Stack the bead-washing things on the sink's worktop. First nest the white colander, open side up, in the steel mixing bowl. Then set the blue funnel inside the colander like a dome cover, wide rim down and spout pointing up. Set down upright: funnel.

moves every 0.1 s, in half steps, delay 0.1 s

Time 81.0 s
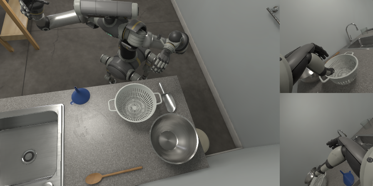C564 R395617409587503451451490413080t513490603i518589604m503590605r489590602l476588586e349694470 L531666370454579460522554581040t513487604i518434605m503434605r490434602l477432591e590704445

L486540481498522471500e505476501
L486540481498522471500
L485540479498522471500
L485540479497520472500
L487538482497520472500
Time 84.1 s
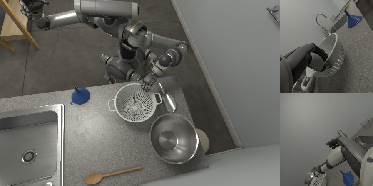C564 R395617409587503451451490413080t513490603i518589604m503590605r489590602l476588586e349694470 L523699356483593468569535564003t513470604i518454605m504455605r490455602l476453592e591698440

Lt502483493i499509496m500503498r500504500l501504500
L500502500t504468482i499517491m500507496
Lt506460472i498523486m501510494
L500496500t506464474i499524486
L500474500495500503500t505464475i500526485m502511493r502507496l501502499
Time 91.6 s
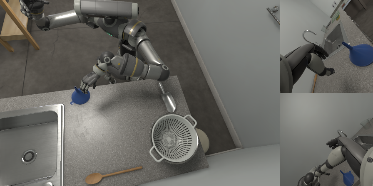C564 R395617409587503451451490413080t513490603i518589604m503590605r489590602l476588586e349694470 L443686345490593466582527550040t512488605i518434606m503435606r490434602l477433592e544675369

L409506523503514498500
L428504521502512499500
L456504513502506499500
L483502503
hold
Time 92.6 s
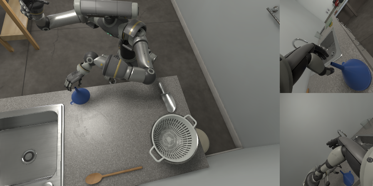C564 R395617409587503451451490413080t513490603i518589604m503590605r489590602l476588586e349694471 L423692350489595469588524542035t513484605i518437606m503437606r490435602l477435592e525675362

L500540500i500502499m500501499r500505500l500504500e507514500
L500536500t501492498i500504499m500502499e504510500
L500520500t500498500i500501500m500501500r500502500
Lt500497499i500502500m500502500r500501500
Lt500494499i500504500m500503500
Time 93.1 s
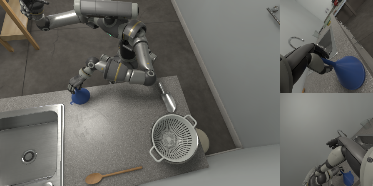C564 R395617409587503451451490413080t513490603i518589604m503590605r489590602l476588586e349694470 L423701350488595469588524542023t513478604i518442605m503442605r490441602l477439592e526679362

Lt500500501i500501500m500501500l500502500
Lt500498501i500503500m500504500r500504500l500505500
Lt500499501i500504500m500504500
Lt500496500m500505500r500504500l500505500
Lt500495500i500504500m500505500r500504500l500505500
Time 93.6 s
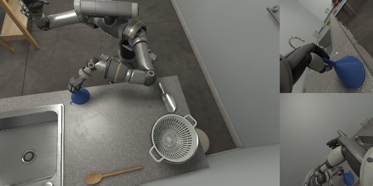C564 R395617409587503451451490413080t513490603i518589604m503590605r489590602l476588586e349694470 L423701350488595469588524542016t513475605i518447605m503446605r490445602l476444592e526679362

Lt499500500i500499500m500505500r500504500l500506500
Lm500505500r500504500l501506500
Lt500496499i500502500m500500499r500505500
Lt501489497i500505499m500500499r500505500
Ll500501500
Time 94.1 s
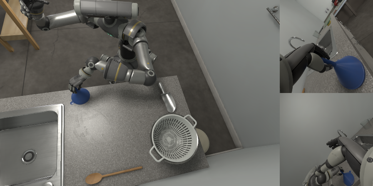C564 R395617409587503451451490413080t513490603i518589604m503590605r489590602l476588586e349694470 L423701350488595469588524542013t513474605i518447605m503450605r490451602l477452592e526679362

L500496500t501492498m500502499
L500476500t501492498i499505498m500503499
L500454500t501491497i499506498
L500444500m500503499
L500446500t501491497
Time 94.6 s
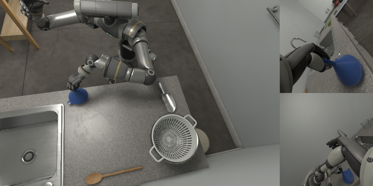C564 R395617409587503451451490413080t513490603i518589604m503590605r489590602l476588586e349694470 L423694350488594469588524542010t513471604i518448605m503449605r490454602l477452592e526677362

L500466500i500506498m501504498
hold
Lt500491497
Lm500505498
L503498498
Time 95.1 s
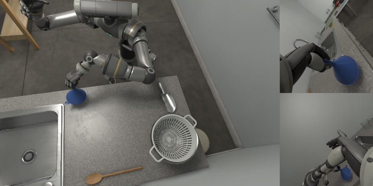C564 R395617409587503451451490413080t513490603i518589604m503590605r489590602l476588586e349694470 L423688350488595469588524542009t514471604i518449605m504449605r490454602l477452592e524674362

L522482486503494501500
L547464474506488499500t499490497e532480511
L566452462508482498500e542476514
L576446456510480496500i499506499m501506498e542480514
L580446454511480495500e537482515
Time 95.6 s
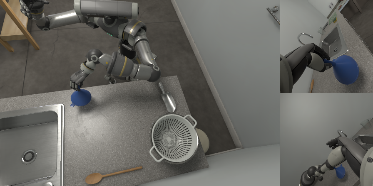C564 R395617409587503451451490413080t513490603i518589604m503590605r489590602l476588586e349694471 L435680344492596473583521552009t513470604i518449605m503449605r490454602l477452592e530671364

L580444454511480495500e533482515
L581442455510480496500t500489497e530484514
L582446454510480496500i500506498m500506497e524482513
L582452450511480495500e522484513
L585458451511480495500e519488512
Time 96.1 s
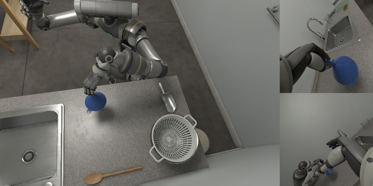C564 R395617409587503451451490413080t513490603i518589604m503590605r489590602l476588586e349694470 L457665331500598483572512568009t513470604i518450605m503449605r490454602l477452592e540666368

L592466455506480499500e527496514
L596478458502480499500e537500518
L598490457502480499500
L598496457499480498500
L599498458499480498500
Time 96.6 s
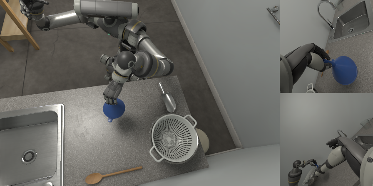C564 R395618409587503451451490413080t513490603i518589604m503590605r489590602l476588586e349694470 L483659319504599488558507581008t513470604i518450605m503449605r490454602l477452592e548665372

L599498458500480500500
L599500458500480500500
L599502458500480500500e527504517
L599500458500480500500e521500515
L599498458497480499500
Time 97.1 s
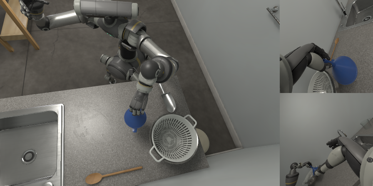C564 R395617409587503451451490413080t513490603i518589604m503590605r489590602l476588586e349694470 L511659307506599489542507591008t513470604i518450605m503449605r490454602l477452592e556668377

L599500458499480498500
L598502457500480500500
L596502458500480500500
L599502458499480498500
L599504458499480498500
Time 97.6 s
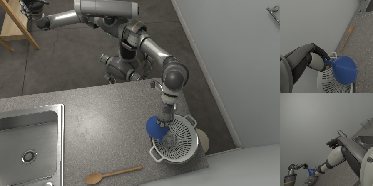C564 R395617409587503451451490413080t513490603i518589604m503590605r489590602l476588586e349694471 L538659295508599491524507597008t513470604i518450605m503449605r490454602l477452592e558668378

L594508459499480498500
L581510464499482498500
L563508473499486498500
L534504486
L509500495t499489496m501506497
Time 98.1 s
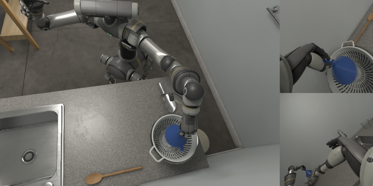C564 R395617409587503451451490413080t513490603i518589604m503590605r489590602l476588586e349694471 L560662286510599492508507599008t513470604i518450605m503449605r490454602l477452592e553664376

hold
hold
L500500500
hold
L500518500501500502500
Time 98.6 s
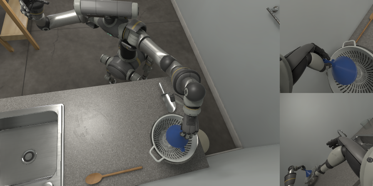C564 R395617409587503451451490413080t513490603i518589604m503590605r489590602l476588586e349694471 L560661285511599492508508599008t513471604i518450605m503449605r490454602l477452592e553663376

L500548500501500506500
L501576502502500508500
L501592502505500509500
L499586503504500507500
L499568503501500506500
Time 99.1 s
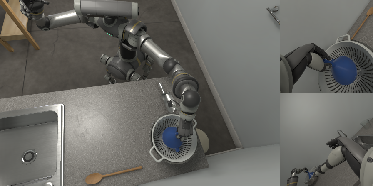C564 R395617409587503451451490413080t513490603i518589604m503590605r489590602l476588586e349694471 L560679285505600495508505600008t513471604i518450605m503449605r490454602l477452592e560673378

L501550502
L500538500501500502500
L500526500t500495498i499503499m500503499
L500512500t500501500i500501500m500501500
Li500499500m500499500r500499500l500499500
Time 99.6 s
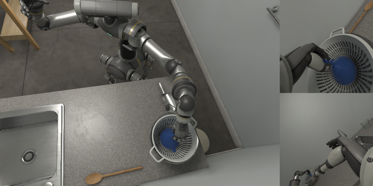C564 R395617409587503451451490413080t513490603i518589604m503590605r489590602l476588586e349694471 L560690286503600495508505600009t513472604i518450605m503449605r490454602l477452592e565678382

Lm500498500
Lt500499500i500498500m500498500r500498500l500498500
Lt500500499i500498500m500498500r500498500l500498500
Lt500504499i500495500m500495500r500494500l500494500
Lt500510499i500492500m500492500r500491500l500491500
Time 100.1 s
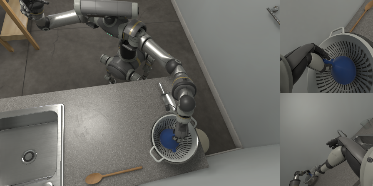C564 R395617409587503451451490413080t513490603i518589604m503590605r489590602l476588586e349694471 L560690286503600495508504600013t513473604i518448605m503447605r490452602l477450592e565679382

Lt500510500r500490500l501491500
Lt500506500i500495500r500492500l500491500
Lr500495500
Lt500500501
hold
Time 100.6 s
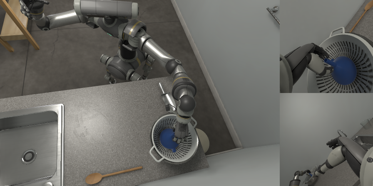C564 R395617409587503451451490413080t513490603i518589604m503590605r489590602l476588586e349694471 L560690286503600495508505600031t513483604i518440605m503439605r490439602l477437592e565679382

hold
L500472500t500503500i499496500m500496500r500496500l500496500
L498440501t500507499i499492500m500493500r500492500l500493500
L496420512t500510499i500490500m500490500r500489500l501492500e480470486
L491416527t500511500i500489500m500489500r500489500l500489499e491468496
L484424550t500512500i500489500m500488500r500489500l500489498
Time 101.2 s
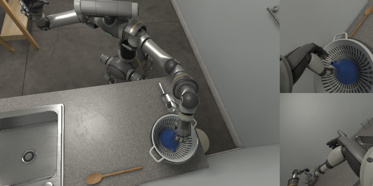C564 R395617409587503451451490413080t513490603i518589604m503590605r489590602l476588586e349694470 L559679287503600495508505600043t513488604i517433605m503433605r490432602l477431592e562675380

L477438570t500512500i500489500m500488500r500489500l500490497
L476448580t500512500i500489500m500489500r500490500l500492496
L474452577t500511499i500492500m500489500r500490500l500493496
L477460566i500493499l500494497
L482468551t500504499i500496499r500495500
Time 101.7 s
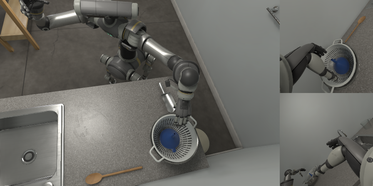C564 R395617409587503451451490413080t513490603i518589604m503590605r489590602l476588586e349694470 L554662305503600495507505600079t512507604i518415605m503415605r490415602l477416588e568673385

L492482529r500497500l500498499
hold
hold
hold
hold
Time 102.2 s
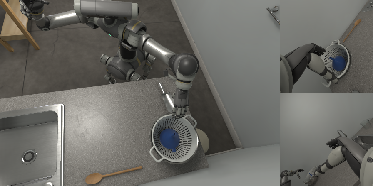C564 R395617409587503451451490413080t513490603i518589604m503590605r489590602l476588586e349694470 L552658312503600495507505600081t512511603i518411604m503411605r489410602l477413586e569673386

hold
hold
hold
hold
hold
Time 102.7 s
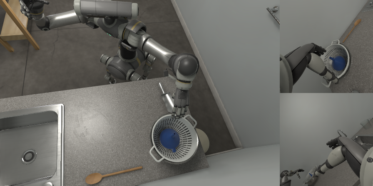C564 R395617409587503451451490413080t513490603i518589604m503590605r489590602l476588586e349694470 L552658312503600495508505600081t512511603i518411604m503411605r489410602l477414586e569673386

hold
hold
hold
hold
hold
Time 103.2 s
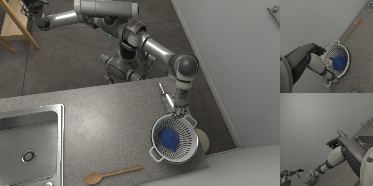C564 R395617409587503451451490413080t513490603i518589604m503590605r489590602l476588586e349694470 L552658312503600495508505600081t512511603i518411604m503411605r489410602l477414586e569673386

done
